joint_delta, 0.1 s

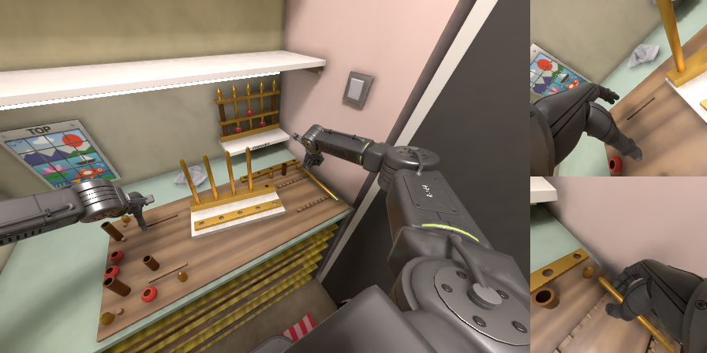R joints 78 59 -89 67 61 -69 97, 599 -497 93, 14 23 -96, 23 -95 -19, 28, tips 12 19 104, 20 60 105, 6 59 105, -8 34 55, -18 33 50. L joints 107 36 -122 102 59 -53 82, 583 139 145, 0 0 -100, -100 0 0, 81, tips 13 11 103, 20 -89 104, 5 -90 105, -8 -34 56, -18 -33 50. Torso joints 735. Base. Camera 129 -40 592, 66 -34 -67, -46 -89 0

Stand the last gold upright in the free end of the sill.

R513526436561451414597501t500500500r500500500l500500500 L501500500500501500499500t500500500i500500500m500500500r500500500l500500500 B500500500
